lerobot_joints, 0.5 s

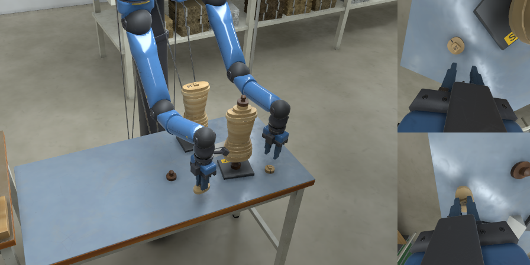R joints 12 26 85 0 -111 85, 571 -320 70, 0 -1 -100, -99 12 0, 17. L joints -18 39 59 0 -99 -70, 627 35 54, -1 0 -100, -100 -4 1, 34. Torso joints 602. Base. Camera 1323 -1107 1166, -55 56 -62, 69 72 3
{"right_j1.pos": 11.9, "right_j2.pos": 26.0, "right_j3.pos": 84.8, "right_j4.pos": -0.3, "right_j5.pos": -110.7, "right_j6.pos": 84.9, "right_grip.pos": 18, "left_j1.pos": -18.4, "left_j2.pos": 39.1, "left_j3.pos": 59.3, "left_j4.pos": -0.2, "left_j5.pos": -98.8, "left_j6.pos": -69.5, "left_grip.pos": 36, "t1.pos": 601.5, "forward.pos": 0.0, "left.pos": 0.0, "turn_left.pos": 0.0}

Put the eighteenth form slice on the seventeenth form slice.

{"right_j1.pos": 11.9, "right_j2.pos": 25.9, "right_j3.pos": 84.9, "right_j4.pos": -0.2, "right_j5.pos": -110.8, "right_j6.pos": 85.0, "right_grip.pos": 0, "left_j1.pos": -21.0, "left_j2.pos": 48.7, "left_j3.pos": 40.6, "left_j4.pos": -0.2, "left_j5.pos": -89.0, "left_j6.pos": -111.2, "left_grip.pos": 36, "t1.pos": 601.5, "forward.pos": 0.0, "left.pos": 0.2, "turn_left.pos": 0.0}
